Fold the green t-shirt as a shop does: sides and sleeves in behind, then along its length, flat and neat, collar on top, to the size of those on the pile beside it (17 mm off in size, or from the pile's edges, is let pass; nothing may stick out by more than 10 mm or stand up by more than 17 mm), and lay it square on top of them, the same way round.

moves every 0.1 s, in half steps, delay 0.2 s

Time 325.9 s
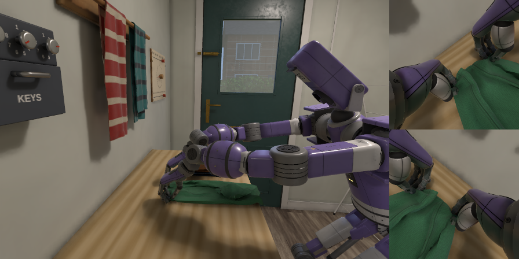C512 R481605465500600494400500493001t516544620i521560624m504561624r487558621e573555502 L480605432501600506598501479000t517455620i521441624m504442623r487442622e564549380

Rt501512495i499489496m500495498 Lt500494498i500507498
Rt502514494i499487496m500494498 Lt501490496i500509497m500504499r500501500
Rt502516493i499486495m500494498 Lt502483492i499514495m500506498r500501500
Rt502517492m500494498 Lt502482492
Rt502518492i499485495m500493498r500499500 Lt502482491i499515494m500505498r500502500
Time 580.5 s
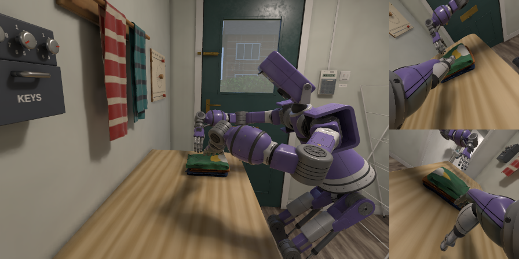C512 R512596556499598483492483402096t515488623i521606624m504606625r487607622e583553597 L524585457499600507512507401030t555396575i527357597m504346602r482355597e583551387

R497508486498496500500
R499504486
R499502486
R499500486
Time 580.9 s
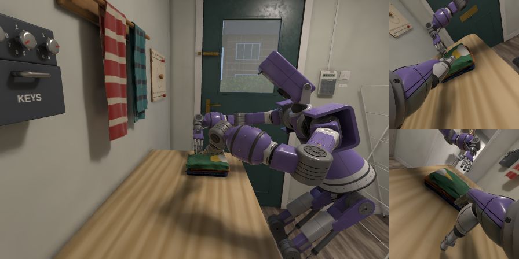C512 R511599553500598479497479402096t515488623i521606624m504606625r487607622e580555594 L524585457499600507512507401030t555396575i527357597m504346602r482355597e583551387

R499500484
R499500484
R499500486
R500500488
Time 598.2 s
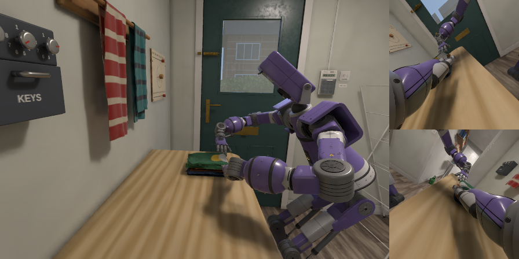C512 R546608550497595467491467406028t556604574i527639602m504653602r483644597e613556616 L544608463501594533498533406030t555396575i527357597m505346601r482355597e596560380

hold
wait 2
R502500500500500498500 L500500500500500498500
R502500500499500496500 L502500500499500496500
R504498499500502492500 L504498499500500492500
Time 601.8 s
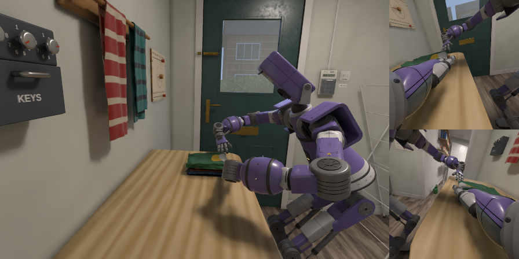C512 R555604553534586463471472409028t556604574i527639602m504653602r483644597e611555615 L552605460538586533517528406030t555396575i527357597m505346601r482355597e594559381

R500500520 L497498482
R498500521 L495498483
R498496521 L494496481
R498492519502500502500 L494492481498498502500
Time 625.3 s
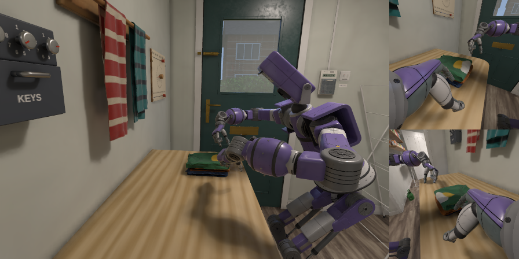C512 R548585549535579449427489433045t515505625i516586625m506543575r490540566e616548618 L545585465541579546565511425041t516491624i515415625m506456574r490459566e597551378

R500502480492514489500t500504500i500494500m500500499r500500499 L502502520508486488500t500498500i500505500m500500501r500500501
R499504482492514489500t501513499i501485498m500500497r500500497 L502504520506486489500t499500500i500502500
R498508480492514489500t500501500i500496500m500500499r500500499e500498500 L502506520506486489500t500497500i500503500
R500510482492512489500t500503500i500499500m500500501r500500501e500498500 L501510518506488489500t501487498i501511498m500500498r500500498
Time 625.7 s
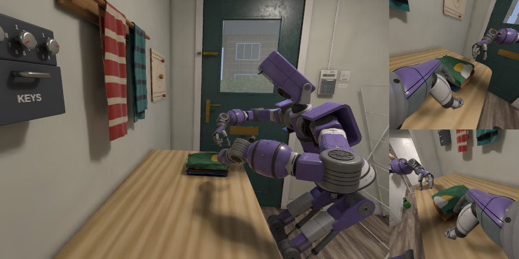C512 R548585544536572441419492442034t515513625i515579625m506543574r490540566e616548618 L545585470543572555573508433030t515484624i515423625m506456574r490460566e597552378

R501512484492512491500t500503500i500500501 L503512516506488491500t500496500i500504500m500500501r500500501
R499514486495510493500i500497500 L503514514506488491500t499497501i499502501m500500501r500500501
R500514488495510493500t500505500 L500514512505490493500t500498500i500502500m500500501r500500501
R500514490495510493500t500506499i500494499m500500499r500500499 L500514510505492493500t500500501i499500500
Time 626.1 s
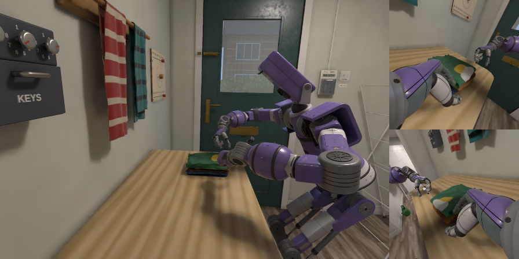C512 R547587540535566433413496450026t515518625i515573625m506543574r490540566e616548618 L546586474543566562580505440017t516476623i516432624m506456573r490460565e597553378

R500514492495508495500t500501500i500499500m500501500r501500500 L500512510503492493500i500499500
R498510492497506496500t500505499i500495499m500500499r500500499e498494500 L502512508503494495500t500501500
R498510492497506496500t500499500i500502500m500500501r500500501e494490499 L501510506503494495500
R499506494497504496500 L501508504
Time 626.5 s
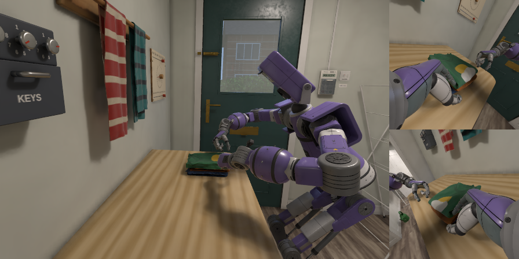C512 R547590538533562429410498456017t515524624i516568625m506543574r490540566e617549618 L546589477542562567584502446019t515477625i515430625m506456574r490460566e598554378

R501506496497504496500 L499506504502496498500
R500506498 L499506504
hold
hold
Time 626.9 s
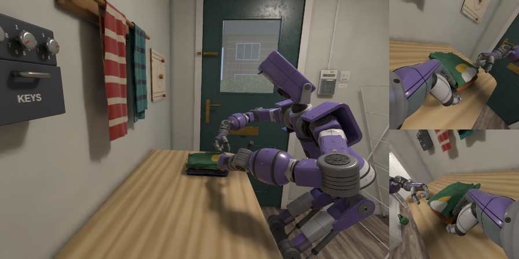C512 R547591536533559426409500459018t515524624i516570625m506543574r490540567e616548618 L546591478541559569586501449019t515476624i515430625m506456574r490460566e598555378

hold
R500502498 L500502500
R500504498 L500504502
R498506498 L498506502
R497506496 L499506504
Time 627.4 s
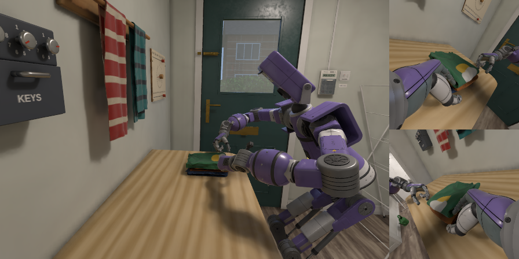C512 R547592536532559426408500460019t515523624i516570625m506543574r490540567e616548618 L546591478541559570586500449019t515477624i515430625m506456574r490460566e597555378

R497506494 L499506504
R499506494 L499506506
R499506494 L499506506
R501504494 L499504506
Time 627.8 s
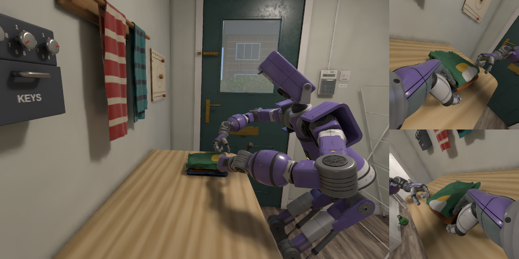C512 R546593535532559426409500460019t515523624i516570625m506543574r490540567e615549618 L545593479541559570586500449019t515477624i515430625m506456574r490460566e597556379

R501504494 L501504506
R502504491 L502504508
R502504489 L502504510
R502502489e494494499 L502502510
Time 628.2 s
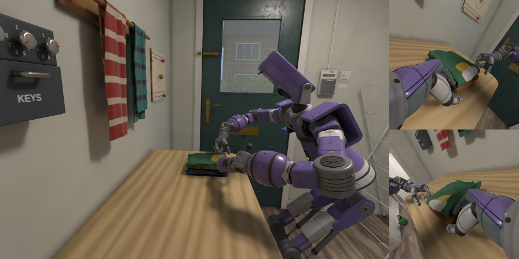C512 R546594534532559426408500460019t515523624i516570625m506543574r490540567e614550617 L545594480541559570586500449019t515477624i515430625m506456574r490460566e596556379

R500502492e494492499 L503500507
R501500494e494490499 L503500507
R503500493 L503500507
R503500493 L503502506
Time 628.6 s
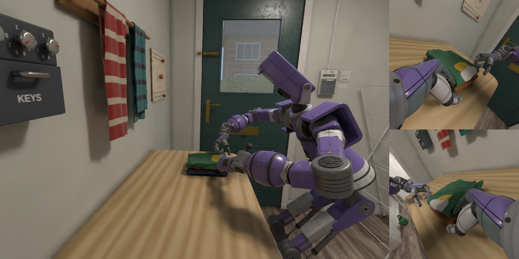C512 R547595532532559426408500460019t515523624i516570625m506543574r490540567e613549617 L546594482541559570586500449019t515477624i515430625m506456574r490460566e595557380

L501502504
R502502498 L500500502
hold
R500500498500500498500
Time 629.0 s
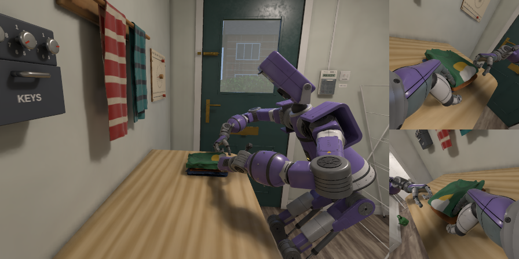C512 R547594531532559426408500460019t515523624i516570625m506543574r490540567e613548617 L546594483541559570586500449019t515477624i515430625m506456574r490460566e595557380

hold
R500500500
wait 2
R500500500500502502500 L500500502500498500500
R502500500498504502500 L502500502502496500500
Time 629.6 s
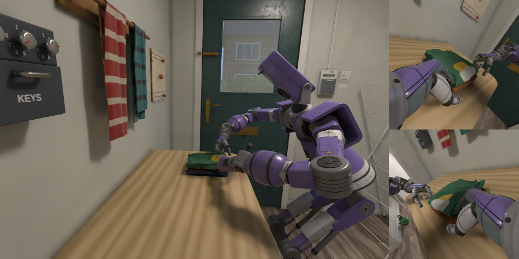C512 R547595531533559426408500460019t515523624i516570625m506543574r490540567e613548617 L546594483541559570586500449019t515477624i515430625m506456574r490460566e595557380

R504500499498506502500 L502500502502494502500
R504500497498506502500 L502502500503494504500e505490495
R504500497497508505500 L504502501503492504500
R504502497497512505500 L504502501503488504500
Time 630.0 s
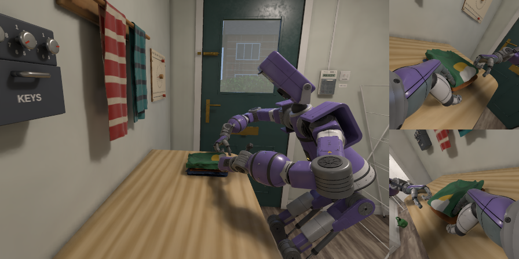C512 R547595531530559425407499462019t515523624i516570625m506543574r490540567e614548617 L547594484539559571587501451019t515477624i515430625m506456574r490460566e595557380

R504502497495514505500 L505504503503486506500
R505502495495514507500 L504502501505486505500
R505502495495514507500 L503502504505486505500
R505502495497514507500e513496504 L505502503505486505500
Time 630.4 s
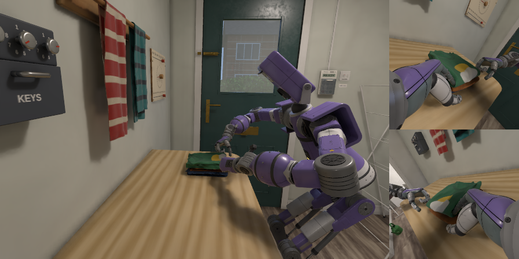C512 R548595530522558421405495469019t515523624i516570625m506543574r490540567e617548618 L547595484531558575591505458019t515477624i515429625m506456574r490460566e597555379

R506502497497514505500 L507502503505486505500
R504500497497512505500 L507500503505488505500
R504502497497510505500 L505500503505490505500
R504502497497508505500 L503502504503492504500
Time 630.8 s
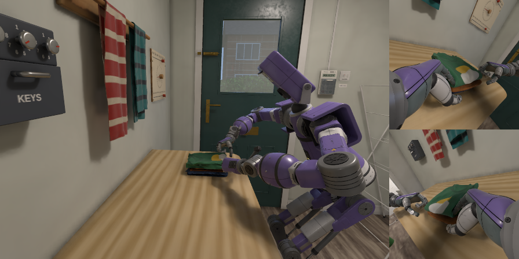C512 R548595529511557418403490479019t515523624i516570625m506543574r490540567e620548619 L548595485521556580594510468019t515477624i515429625m506456574r490460566e599554377

R504500497498506502500 L500502502502494502500
R502500498498504500500 L500500500500496502500
L500500500500496502500
hold
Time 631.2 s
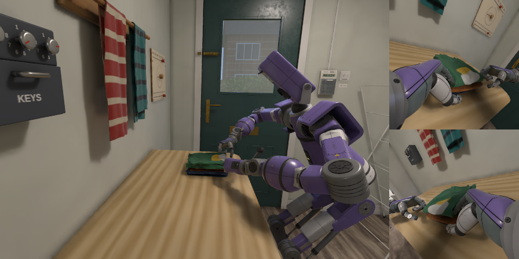C512 R549595528505555417402487486019t515523624i516570625m506543574r490540567e622549619 L548595486515555582596513474019t515477624i515429625m506456574r490460566e602559377

hold
hold
hold
R500500500500502502500
R502500500498504500500 L500500500502498500500
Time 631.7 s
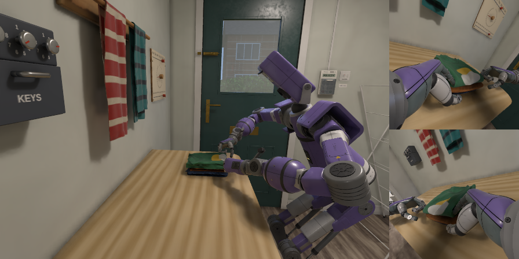C512 R549595528504555416402487487019t515523624i516570625m506543574r490540567e622549619 L548595486513555583596514476019t515477624i515429625m506456574r490460566e604561377

R502500498496506501500 L502500500504496499500
R502502498494510501500 L502502502506496499500
R503502495490512502500 L502502502506494499500
R504502497490514502500 L502502502506492499500
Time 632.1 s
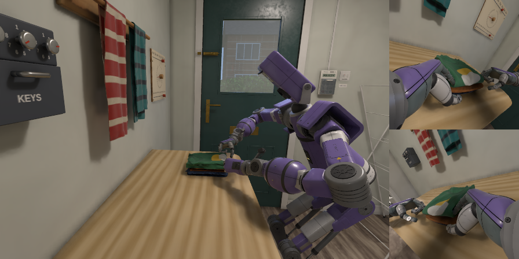C512 R549595528501553415401486490019t515523624i516570625m506543574r490540567e623549619 L548595486512553584596514478019t515477624i515429625m506456574r490460566e605562377

R504502497490516500500 L502502502508490498500
R502502498488518500500e529542494 L502502502510490498500
R503504495488520502500 L502502502510488500500
R504504497488520502500 L500502502508488500500
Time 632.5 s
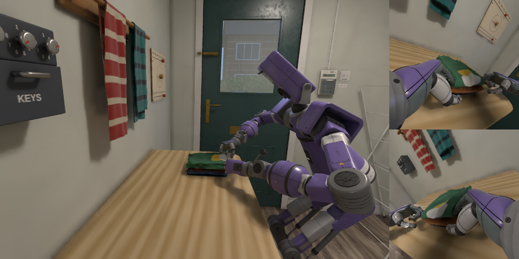C512 R549595527491547412401485502019t515523624i516570625m506543574r490540567e627554619 L548595486507549587598514484019t515477624i515429625m506456574r490460566e608566378

R503502495488518502500 L502502502508490498500
R501502496488516502500e526544487 L502500502508492498500
R502502498490514502500 L500502502506492499500
R502502498492510502500e522532488 L500502502506492499500
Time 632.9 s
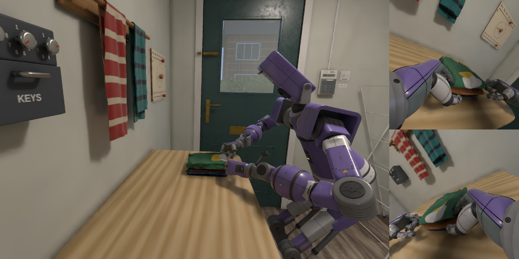C512 R549596526479539411403484516019t515523624i516570625m506543574r490540567e633563617 L549595486501543590599514492019t515477624i515429625m506456574r490460566e614574379

R502500498494508501500
Re513518491 L500502500502498500500
hold
hold
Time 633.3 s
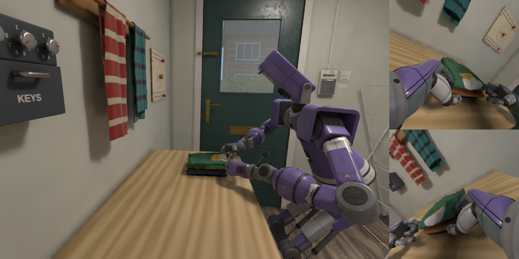C512 R549596526472535411404484524019t515523624i516570625m506543574r490540567e637570615 L548595487497540592599514497019t515477624i515429625m506456574r490460566e617578381

hold
R498500500t500504500i500497500 L498498500t500495500i500505500
R494498501 L496498501
R494498501i499497500 L494498499i500505500
R494498501t499503500i499497500e500506498 L494498499t500496500i500505500
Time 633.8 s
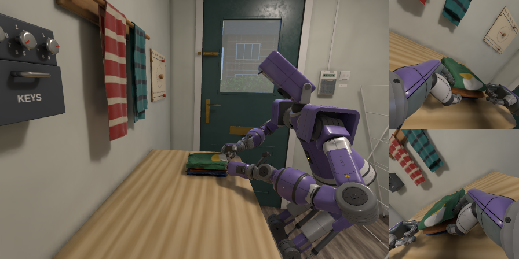C512 R549596526472534411404484524016t515525624i516569625m506543574r490540567e638571615 L548595487497540592599514497015t515474624i515432625m506456574r490460566e618579381

R494498501t500503500i500497500 L494496501i500505500
R494498501t500503500i500496500 L494498501t500497500i500505500
R492498502t500503500i500496500 L494498501t499497500i500506500
R492498502t500503500i500496500 L494498499t499496500i500506500
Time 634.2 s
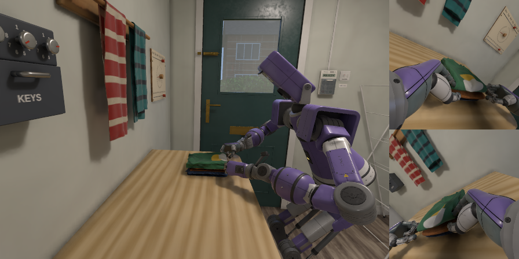C512 R548595526472534411404484524011t515529624i515566625m506543574r490540567e638572614 L547595487497540592599514497008t515470624i516437626m506456574r490460566e616579381

R494498501t500503500i501496500 L494498499t500496500i501506500
R494498503t500503500i501496500 L494500499t500496500i501506500
Rt499503500i500496500 L496500501t500496500i501506499
Rt500503500i500496500 Lt500496500i501507499
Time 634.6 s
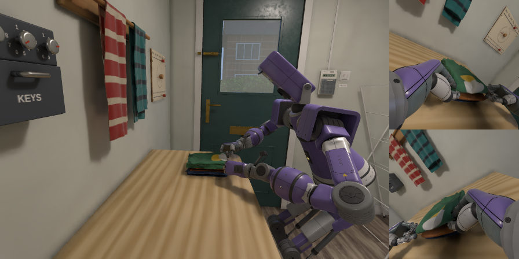C512 R546595527472534411404484524005t515533624i516561625m506543574r490540567e636572614 L546595487497540592599513497000t515465624i516444626m506456574r490460566e615578381

Rt500503500i500496500 Lt500496500i501506498
Rt500503500i500496500 Lt500495500
Rt500503500i501496500 Lt500494500
Rt500504500i501495500 Lt500492499i500501500
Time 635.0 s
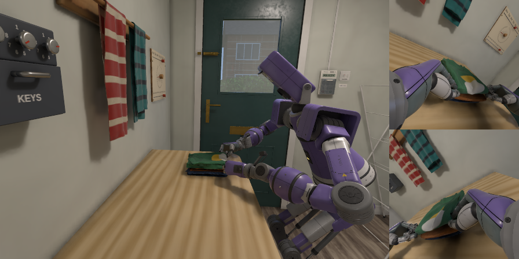C512 R546595527472534411404484524000t515536624i516556625m506543574r490540567e636572614 L545595487497540592599514497000t515463625i517448626m506456574r490460566e615578382

Rt500504500i501495499 Lt501490497i501507498
Rt500504500i501494498 Lt502479492i503520492m500500497r500500497
Rt500506500i501494498 Lt504469486i506531485
Rt500507500 Lt504467484i505532483m500500497r500500497
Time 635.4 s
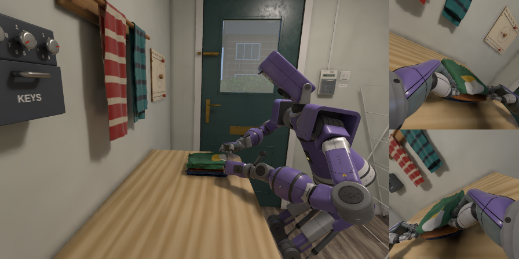C512 R546595527472534411404484524000t515538625i517553626m506543574r490540567e636572614 L545595487497540592599514497000t514461625i517446626m506456574r490460566e615578382

Rt501509497i501493498r500500499 Lm500500497r500500497
Rt502520491i503481492m500500497r500500497 Lm500500497r500500497
Rt504530485i506470485 Lm500500497r500500497
Rt504533484i506469484m500500497r500500497 Lm500500497r500500497
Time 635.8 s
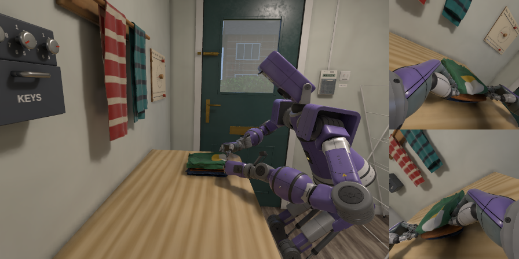C512 R546595527472534411404484524000t515539626i517553626m506543574r490540566e636572614 L545595487497540592599514497000t514461625i517447626m506456570r490460562e615578382

Rm500500497r500500497 Lm500500497
Rm500500497r500500497 Lm500500497r500499498
Rm500500497r500500497 Lm500500497r500499498
Rm500500497r500500497 Lm500499498
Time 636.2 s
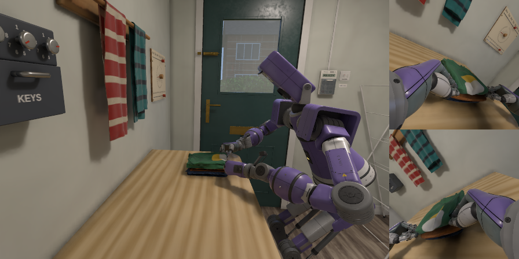C512 R546595527472534411404484524000t514539625i517551626m506544570r490540562e636572614 L545595487497540592599514497000t514461625i517447626m506456566r490460558e615578382

Rm500500497 Lr500499499
Rm500500497r500501497 Lm500499499
Rm500500497 L500500498r499499499
R500500502
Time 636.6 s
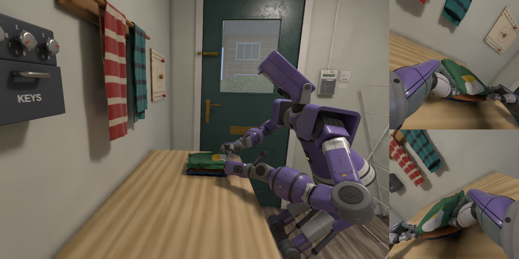C512 R546595527472534411404484524000t514539625i517551626m506544566r490540558e636572614 L545595487497540592599514497000t514461625i517447626m506455563r490458556e615578382

R501500504m500501498r500501499 L500500498
R501500504 L501500496r500499500
R501500506m500501499r500502499
R501500506 L501498496
